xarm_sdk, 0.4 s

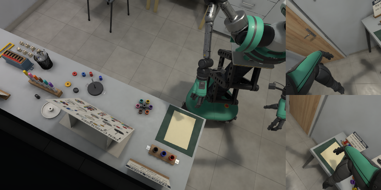R 360 -417 147, 0 0 -100, 100 0 0, 96, tips 15 -12 123, 23 106 124, 6 106 125, -10 40 72, -21 37 70. L 484 -78 240, 0 0 -100, -100 0 0, 96, tips 15 12 123, 23 -106 124, 6 -106 125, -10 -40 66, -21 -39 60. Base. Camera 837 -770 1072, -44 3 -90, -8 99 7
right.set_servo_cartesian([360.1, -417.2, 146.7, -180.0, 0.0, 90.0])
right.set_gripper_position(850)
right.move_thumb(15.1, -12.2, 123.0)
right.move_index(23.2, 105.5, 124.3)
right.move_middle(6.1, 106.3, 125.3)
right.move_ring(-9.9, 39.7, 72.1)
right.move_little(-21.2, 37.4, 69.5)
left.set_servo_cartesian([484.0, -78.2, 240.4, 179.9, 0.0, -90.0])
left.set_gripper_position(850)
left.move_thumb(15.1, 12.3, 123.0)
left.move_index(23.2, -105.6, 124.3)
left.move_middle(5.9, -106.2, 125.3)
left.move_ring(-9.7, -39.8, 66.2)
left.move_little(-21.4, -38.8, 59.8)
base.move(0.0, 0.0, 0.0)

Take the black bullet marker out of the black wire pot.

right.set_servo_cartesian([362.5, -418.5, 149.4, -180.2, -0.1, 90.8])
right.set_gripper_position(780)
right.move_thumb(15.0, -3.8, 124.0)
right.move_index(23.3, 93.9, 125.4)
right.move_middle(6.1, 97.3, 125.3)
right.move_ring(-9.8, 40.6, 66.1)
right.move_little(-21.3, 38.8, 59.8)
left.set_servo_cartesian([484.4, -76.3, 241.1, 178.7, -1.4, -89.0])
left.set_gripper_position(779)
left.move_thumb(15.1, 3.8, 124.0)
left.move_index(23.4, -93.9, 125.4)
left.move_middle(5.9, -97.2, 125.3)
left.move_ring(-9.7, -39.8, 66.0)
left.move_little(-21.3, -38.8, 59.8)
